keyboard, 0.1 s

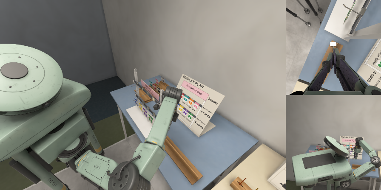R 89 587 470, -8 99 8, 57 -2 82, 1. Base. Camera 747, -4 60 80, 100 7 0

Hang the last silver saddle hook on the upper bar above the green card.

> a10 r13 w4 e7 x1
